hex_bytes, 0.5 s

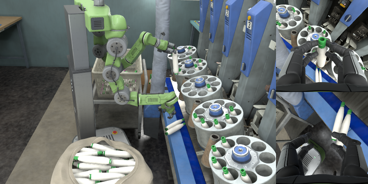R 240 949 1349, 2 83 56, 78 33 -53, 52, tips 18 -34 147, 18 34 147, -18 34 147, -18 -34 146. L 275 543 1550, 83 42 36, 52 -35 -78, 13, tips 18 14 145, 18 -15 145, -18 -18 146, -18 17 146. Base. Camera 1566, 2 50 87, 100 -3 0

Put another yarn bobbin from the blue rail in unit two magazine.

659B1B9653CB6BD964958800800800800800800800800800800800800AB8A628C89C8B858C9FF8800800800800800800800800800800800800800800800
